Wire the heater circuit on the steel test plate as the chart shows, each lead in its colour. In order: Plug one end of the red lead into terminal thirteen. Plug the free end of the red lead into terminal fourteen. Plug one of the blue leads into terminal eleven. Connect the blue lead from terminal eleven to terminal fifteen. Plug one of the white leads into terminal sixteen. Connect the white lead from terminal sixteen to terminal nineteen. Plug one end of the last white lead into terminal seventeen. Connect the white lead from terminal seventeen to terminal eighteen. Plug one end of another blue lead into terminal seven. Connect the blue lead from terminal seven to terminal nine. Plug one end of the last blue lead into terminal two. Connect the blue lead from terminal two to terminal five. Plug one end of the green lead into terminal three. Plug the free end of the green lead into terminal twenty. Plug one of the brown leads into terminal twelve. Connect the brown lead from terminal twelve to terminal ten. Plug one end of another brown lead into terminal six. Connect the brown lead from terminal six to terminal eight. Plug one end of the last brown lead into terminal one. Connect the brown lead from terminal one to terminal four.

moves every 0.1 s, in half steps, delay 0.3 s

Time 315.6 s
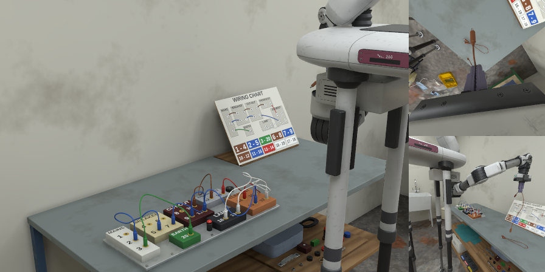C518 R623596739509600502481500598002e651575662

hold
hold
hold
hold
hold
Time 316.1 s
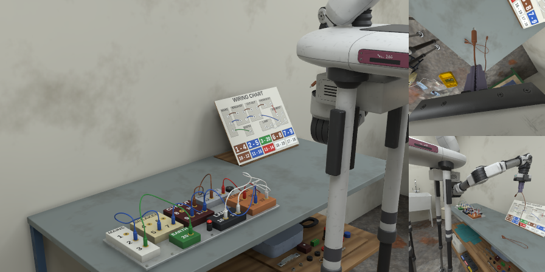C518 R623596739509600502481500598002e652575662

hold
hold
hold
hold
hold
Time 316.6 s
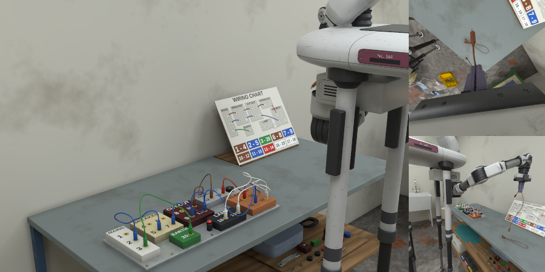C518 R623596739509600502481500598002e652575662

hold
hold
hold
hold
hold
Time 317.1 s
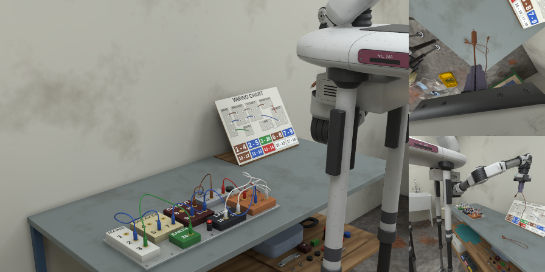C518 R623596739509600502481500598002e652575662

hold
hold
hold
hold
hold
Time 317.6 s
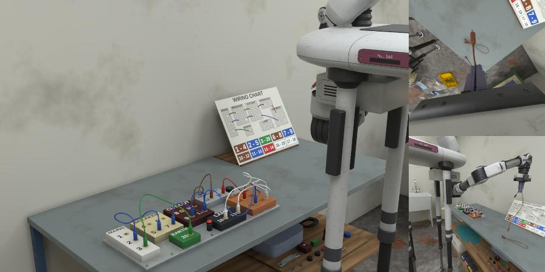C518 R623596739509600502481500598002e652575662

hold
hold
hold
hold
hold
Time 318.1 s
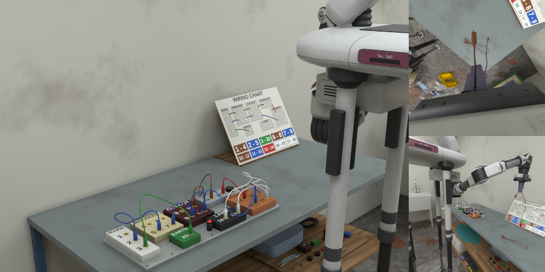C518 R623596739509600502481500598002e652575662

hold
hold
hold
hold
hold
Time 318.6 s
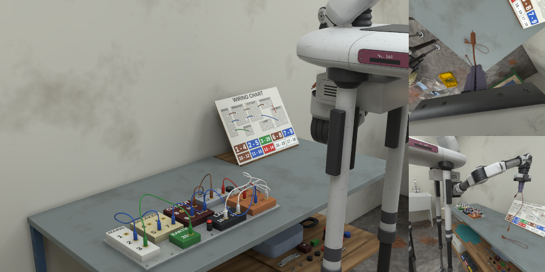C518 R623596739509600502481500598002e652575662

hold
R478500496500498500500
R452502491500494500500
R420510485500492500500
R398522480500490500500e482502518
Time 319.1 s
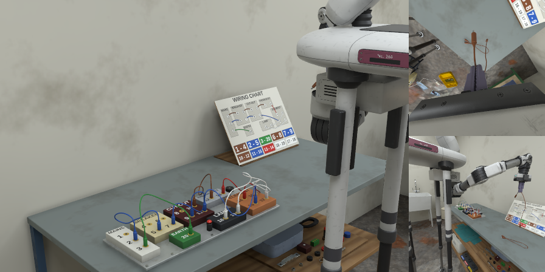C518 R623596739509600502481500598002e651575662

R384538478500488500500e480506522
R380550478500488500500e476514528
R382562478500488502500e475524532
R388572478500488502500e473530534
R396582478498490502500e471534536
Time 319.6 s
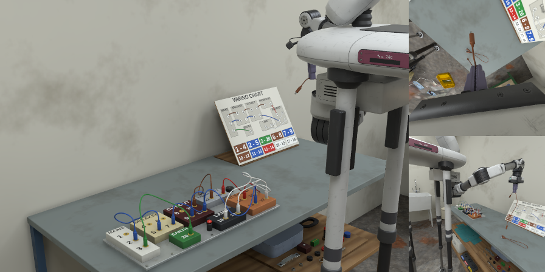C518 R599602734509600503472500596002e647576667

R402590480498490500500e467538537
R406596482500490500500e467540535
R410600482502490502500e463540535
R412600483500492502500
R412600483500492500500
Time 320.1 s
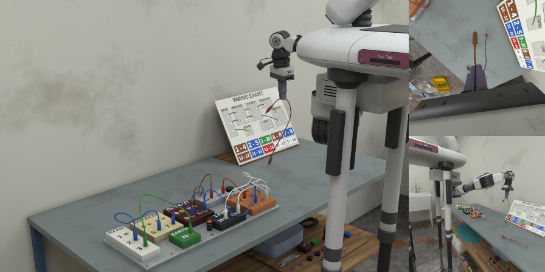C518 R571624729509600503463501593002e638585677

R410600482500490500500
R408598480500490500500e437542533
R406594480500490502500e435540529
R402590480500490502500e428542527
R398586480500490500500
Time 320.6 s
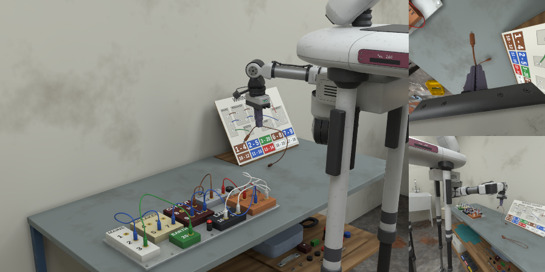C518 R548650724509600503455501589002e625598686

R394582478502490500500
R390576476502488500500
R390572476500488502500
R404576480500490502500e406538502
R422578485502492500500
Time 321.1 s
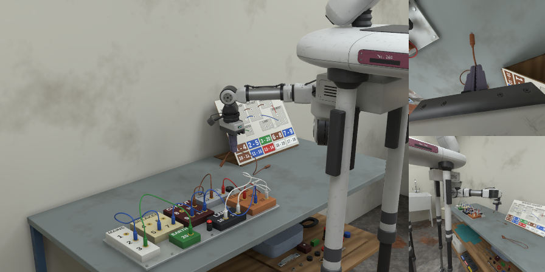C518 R522673718508600504447501585002e602610692

R452568491
R476552494500498502500
R494528500
hold
hold
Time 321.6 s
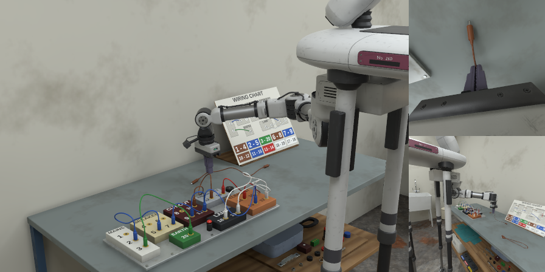C518 R502692714508600505441500581002e585620691

R500500500
hold
hold
R500508500
R500514500
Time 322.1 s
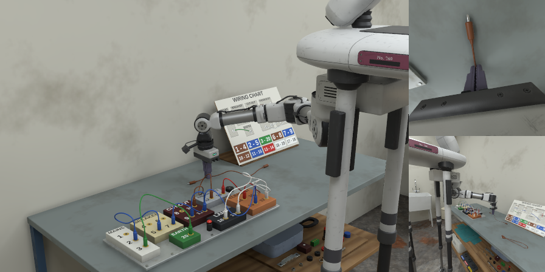C518 R501694714507600505441500581002e584621691

hold
R500504500
hold
hold
hold
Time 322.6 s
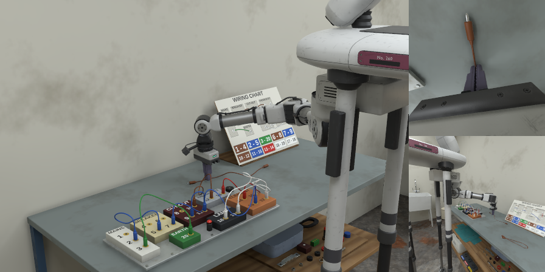C518 R501696714507600505441500581002e584622691

hold
R500500500500500500524
hold
hold
hold
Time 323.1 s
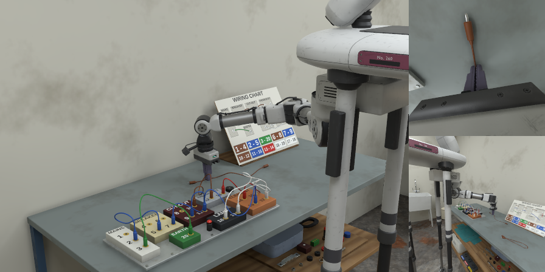C518 R501696714507600505441500581002e584622691

hold
hold
hold
hold
hold
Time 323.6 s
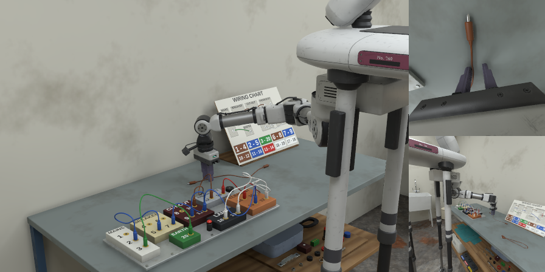C518 R501696714507600505441500581026e584622691

hold
hold
R500484500
R498466500e498478502
R498448500e502466502
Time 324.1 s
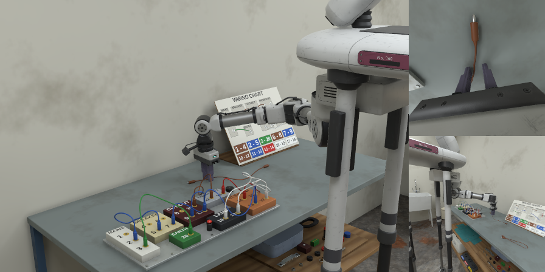C518 R501696714507600505441500581026e584622691

R498440498
R500446498
R498460500
R500478500
hold
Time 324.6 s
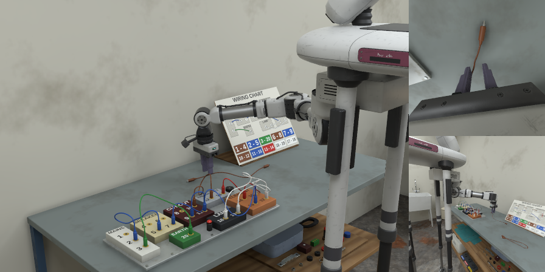C518 R501685714507600505441500581026e585615692

R500500500
hold
hold
hold
R508484504502500496500
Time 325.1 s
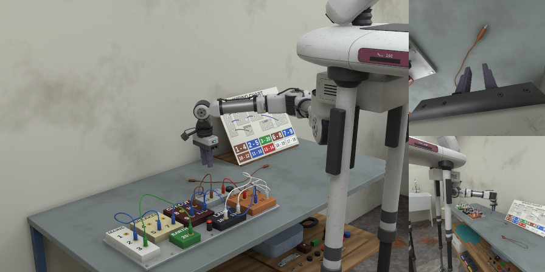C518 R501681714507600505441500581026e585614692

R522470510506498492500
R556478525514496482500
R589500540523496470500e528464500
R611514550529494462500e528464500
R619516552531494459500e526472500
R621514552531494459500e530472499
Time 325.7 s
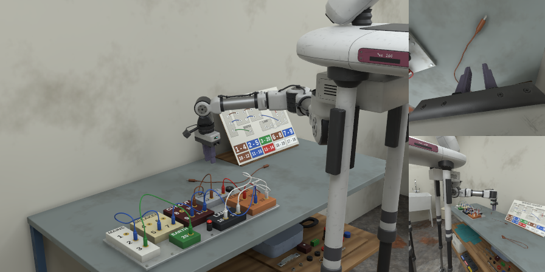C518 R509678717516598512440500580026e589608692

R621514550531494461500e526476498
R615508550531494463500e522482498
R603502544529494466500e520484498
R573510531520496474500e514494498
R544518519512498484500
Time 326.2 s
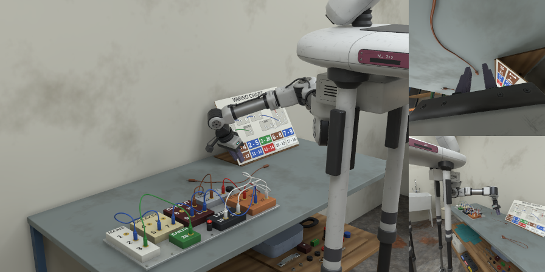C518 R540681731547579539435500576026e596601692

R520516508506498492500
hold
hold
hold
R516506516
